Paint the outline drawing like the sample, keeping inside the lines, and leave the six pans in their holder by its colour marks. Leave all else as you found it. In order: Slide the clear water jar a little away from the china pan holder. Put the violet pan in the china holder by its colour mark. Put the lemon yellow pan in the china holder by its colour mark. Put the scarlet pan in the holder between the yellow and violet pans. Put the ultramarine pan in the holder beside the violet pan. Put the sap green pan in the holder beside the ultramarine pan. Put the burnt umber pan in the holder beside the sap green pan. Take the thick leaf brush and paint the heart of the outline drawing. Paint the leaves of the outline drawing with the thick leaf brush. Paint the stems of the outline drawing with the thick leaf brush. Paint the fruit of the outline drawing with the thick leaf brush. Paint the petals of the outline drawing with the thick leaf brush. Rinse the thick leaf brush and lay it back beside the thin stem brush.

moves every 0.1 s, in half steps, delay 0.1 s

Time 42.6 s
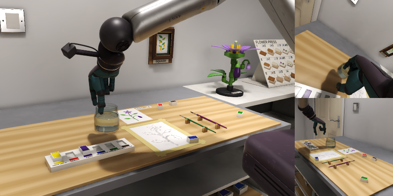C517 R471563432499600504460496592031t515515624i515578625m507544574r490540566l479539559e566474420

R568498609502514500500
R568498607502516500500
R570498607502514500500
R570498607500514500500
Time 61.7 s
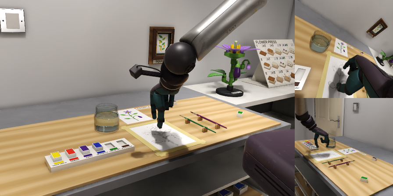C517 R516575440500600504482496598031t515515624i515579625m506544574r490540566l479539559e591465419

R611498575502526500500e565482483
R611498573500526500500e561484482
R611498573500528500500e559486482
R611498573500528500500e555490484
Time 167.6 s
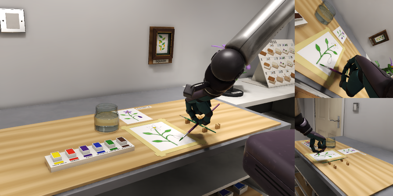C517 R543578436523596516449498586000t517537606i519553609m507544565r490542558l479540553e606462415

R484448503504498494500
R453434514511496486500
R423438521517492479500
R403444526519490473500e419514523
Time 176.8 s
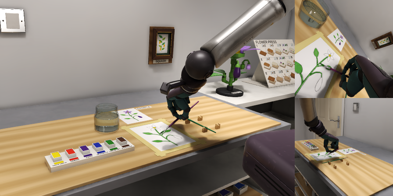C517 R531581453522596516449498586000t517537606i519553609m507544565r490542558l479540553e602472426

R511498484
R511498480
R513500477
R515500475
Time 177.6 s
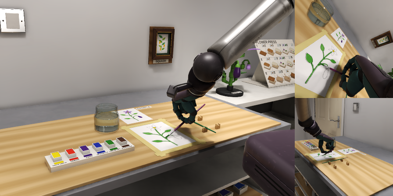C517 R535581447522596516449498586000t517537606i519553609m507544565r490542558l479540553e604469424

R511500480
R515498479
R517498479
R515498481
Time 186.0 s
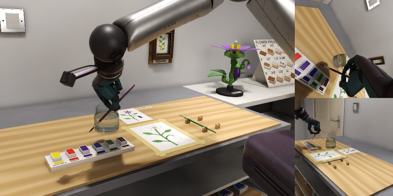C517 R480566417528594521447497585000t517537606i519553609m507544565r490542558l479540553e555479418

R503538476
hold
hold
hold
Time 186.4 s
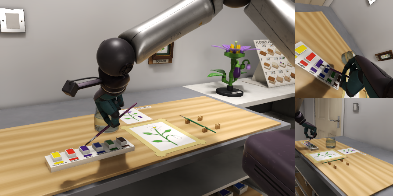C517 R480572413523596516449498586000t517537606i519553609m507544565r490542558l479540553e554482420

R504506500
R504512500
R506516500
R504514500
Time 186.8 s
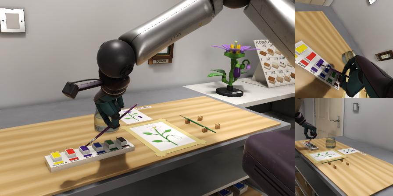C517 R480574413523596516449498586000t517537606i519553609m507544565r490542558l479540553e554483420

R502508504
R496502510
R493498514
R493498514
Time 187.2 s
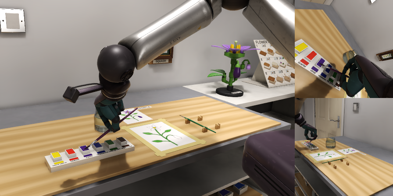C517 R480575414523596516449498586000t517537606i519553609m507544565r490542558l479540553e554484420

R500498504
R506498492
R511498484
R511496482
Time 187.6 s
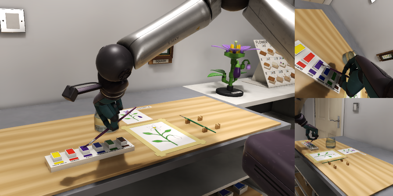C517 R480575415523596516449498586000t517537606i519553609m507544565r490542558l479540553e554484420

R506490488
R506480494
R518472507
R539470522
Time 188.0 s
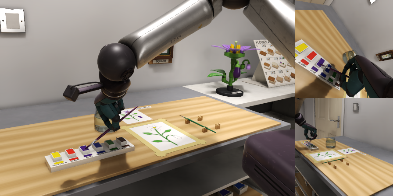C517 R481573413523596516448498586000t517537606i519553609m507544565r490542558l479540553e555481420

R566478541
R588488556e585470525
R600498562
R603502564
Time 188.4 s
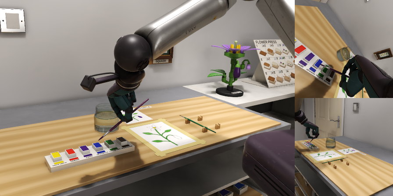C517 R492570421523596516449498586000t517537606i519553609m507544565r490542558l479540553e569476424

R603502564
R605502564
R605502566e606476498
R605502566e606480494
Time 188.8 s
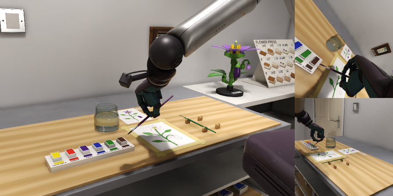C517 R511571433523596516448498586000t517537606i519553609m507544565r490542558l479540553e588470424

R605502566
R603502564
R600508562
R592516556e579496487
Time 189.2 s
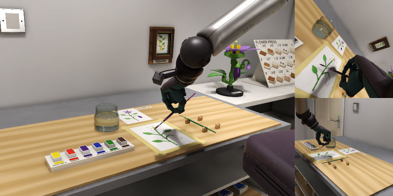C517 R530572445523596516448498586000t517537606i519553609m507544565r490542558l479540553e606467421

R566532541
R539544524
R516538509
hold
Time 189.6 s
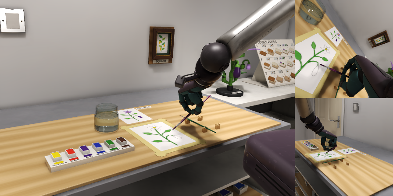C517 R540577452523596516449498586000t517537606i519553609m507544565r490542558l479540553e612469422

hold
hold
R502502498
R504508498
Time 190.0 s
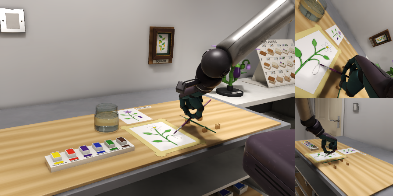C517 R541579452523596516449498586000t517537606i519553609m507544565r490542558l479540553e612470424

R504510498
R504510498
R504504494
R504502488
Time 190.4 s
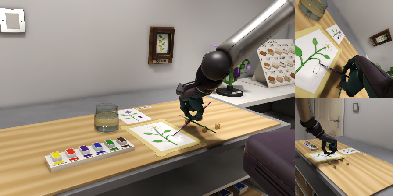C517 R541581452523596516449498586000t517537606i519553609m507544565r490542558l479540553e611471425

R509498480
R511498476
R515498477
R515500481
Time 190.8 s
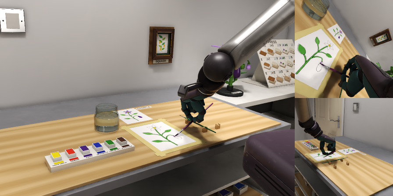C517 R542581449523596516448498586000t517537606i519553609m507544565r490542558l479540553e612470424

R515498485e512500496
R517498487e514500497
R516498493e514498495
R516500499
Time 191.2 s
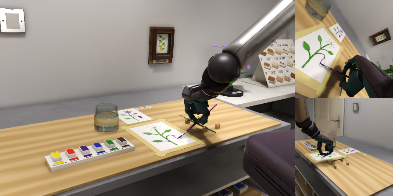C517 R545581447523596516449498586000t517537606i519553609m507544565r490542558l479540553e613470423

R512500504
R508500510
R503498514
R497498514
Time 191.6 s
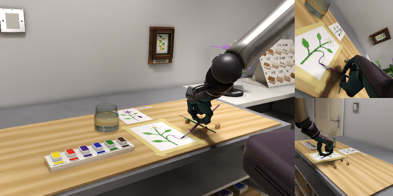C517 R547581448523596516448498586000t517537606i519553609m507544565r490542558l479540553e615470422

R494498512
R490498512
R488498512
R488500510
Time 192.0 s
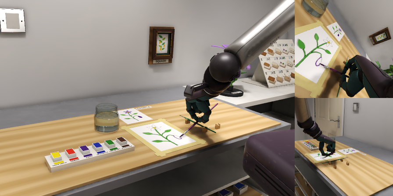C517 R545581450523596516449498586000t517537606i519553609m507544565r490542558l479540553e614470423

R486500507
R486498507
R488498506
R492498502
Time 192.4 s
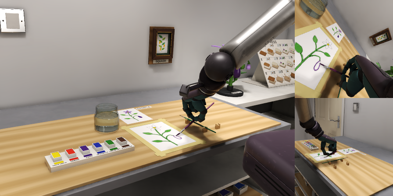C517 R542581452523596516449498586000t517537606i519553609m507544565r490542558l479540553e612471424

R498498490
R505498480
R511498474
R515500477
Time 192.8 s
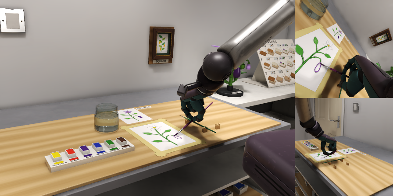C517 R542581450523596516448498586000t517537606i519553609m507544565r490542558l479540553e612470424

R517500479e512498496
R517500483
R518498489
R516498495
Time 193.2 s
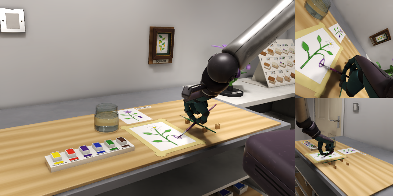C517 R544581447523596516448498586000t517537606i519553609m507544565r490542558l479540553e613470423

R512498504
R506500512
R497498518
R489498518
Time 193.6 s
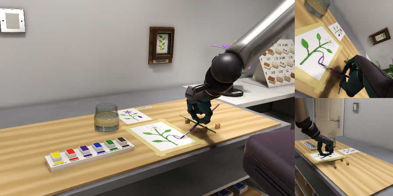C517 R546581448523596516449498586000t517537606i519553609m507544565r490542558l479540553e615470422

R483498513
R482500511
R482500511
R486498509
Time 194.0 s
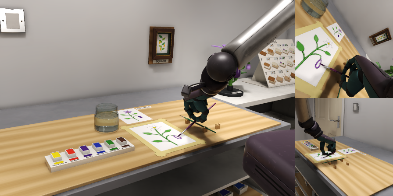C517 R543581451523596516448498586000t517537606i519553609m507544565r490542558l479540553e612471424

R496498496
R507498482
R513498475500500502500
R517498475e512496494
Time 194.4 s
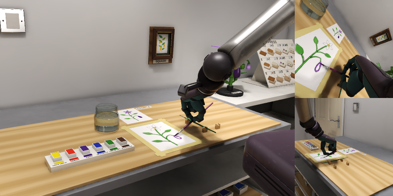C517 R542581451523596516449498586000t517537606i519553609m507544565r490542558l479540553e612471424

R521500479
R521500487
R514498501
R504498512
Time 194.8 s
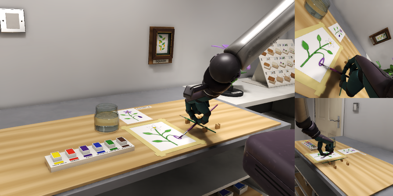C517 R546581447522596516449498586000t517537606i519553609m507544565r490542558l479540553e614470422

R491498518
R483500517
R481498513
R488498506
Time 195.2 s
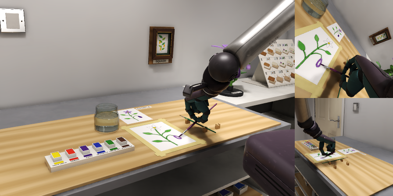C517 R544581450522596516449498586000t517537606i519553609m507544565r490542558l479540553e613470424

R498498494
R509500482
R517500477
R521498481
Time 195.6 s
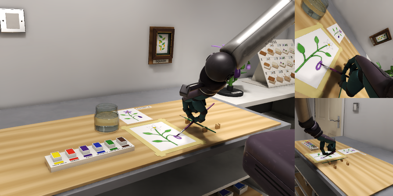C517 R544581449522596516449498586000t517537606i519553609m507544565r490542558l479540553e613470423

R512498494e510500498
R500498510e504506504
R489500516e496510510
R487500513e492508508
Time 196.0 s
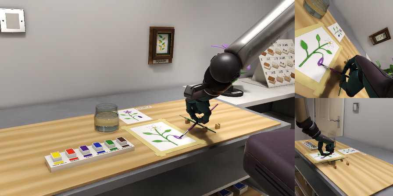C517 R545581449522596516449498586000t517537606i519553609m507544565r490542558l479540553e614470423

R496498498e496502502
R506498488e502498496
R510498488e504496496
R508498494e502498496
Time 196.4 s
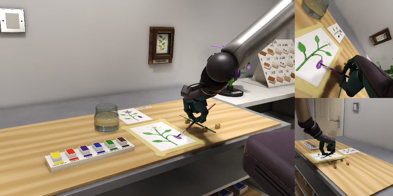C517 R544581449522596516449498586000t517537606i519553609m507544565r490542558l479540553e613470423

R502490498e502494494
R496484502
R475482519
R454488542
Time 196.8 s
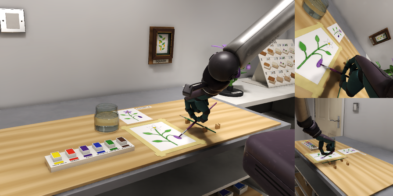C517 R544579449522596516449498586000t517537606i519553609m507544565r490542558l479540553e613469422

R431494565
R423498577e454538540
R427500573e456542540
R440502560e463538535
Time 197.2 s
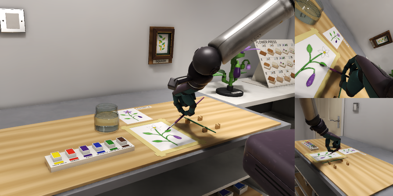C517 R532579461522596516449498586000t517537606i519553609m507544565r490542558l479540553e606475429

R462500537
R483500515
hold
hold
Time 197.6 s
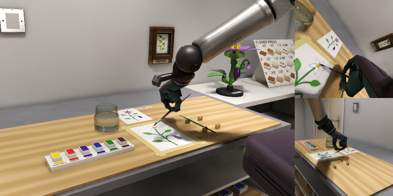C517 R525579468522596516449498586000t517537606i519553609m507544565r490542558l479540553e602478431

R502504498
R504510500
R504512500
R506508500
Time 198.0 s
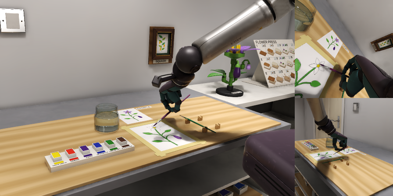C517 R525580468522596516449498586000t517537606i519553609m507544565r490542558l479540553e602478432

R508504500
R512500500
R512500506
R507498514
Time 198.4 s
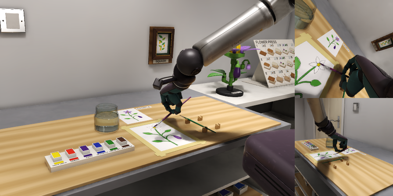C517 R526581468522596516449498586000t517537606i519553609m507544565r490542558l479540553e603479432

R501498518
R497498518
R493498516
R491498514
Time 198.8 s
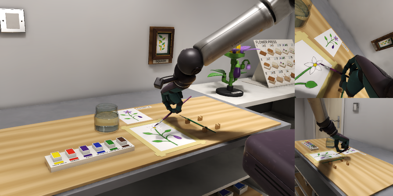C517 R527581471522596516449498586000t517537606i519553609m507544565r490542558l479540553e603479432

R492498500
R495498486
R497498478
R501498478
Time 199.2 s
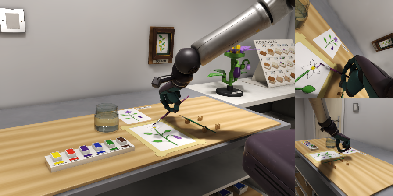C517 R525581471522596516449498586000t517537606i519553609m507544565r490542558l479540553e602479432

R505498480
R509500484e506500500
R512498494e510502500
R514498505
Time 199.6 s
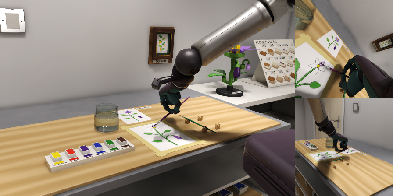C517 R526581468522596516449498586000t517537606i519553609m507544565r490542558l479540553e602479432

R510498512
R501498516
R495500518
R491500516
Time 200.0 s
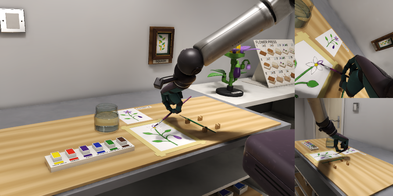C517 R526581470522596516449498586000t517537606i519553609m507544565r490542558l479540553e603479432

R494498502
R497498486500500500500
R501498474
R505498474
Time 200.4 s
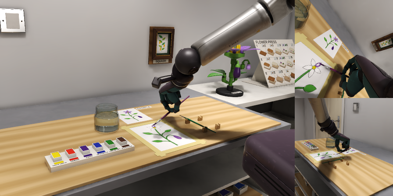C517 R525581471522596516449498586000t517537606i519553609m507544565r490542558l479540553e602479432

R508498490
R510498506
R503498518
R497498520
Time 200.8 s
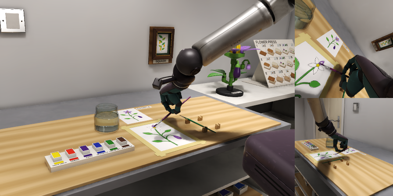C517 R526581469522596516449498586000t517537606i519553609m507544565r490542558l479540553e602479432

R496498506
R500500488
R505498480e502500500
R505498482e504502500
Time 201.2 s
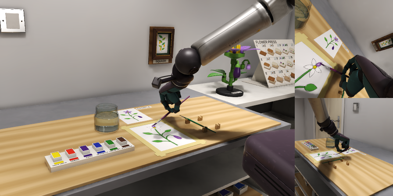C517 R526581470522596516449498586000t517537606i519553609m507544565r490542558l479540553e602479432

R504498498
R502498512
R504498508
R504498496
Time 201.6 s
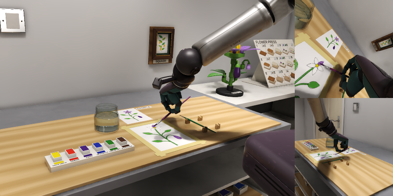C517 R526581470522596516449498586000t517537606i519553609m507544565r490542558l479540553e603479432

R504490488
R500484490
R496484488
R493492484
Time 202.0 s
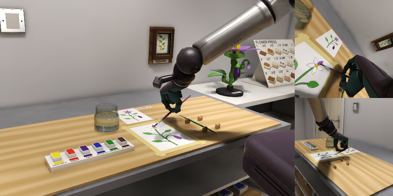C517 R526580469522596516449498586000t517537606i519553609m507544565r490542558l479540553e603478431

hold
R498498492
hold
hold
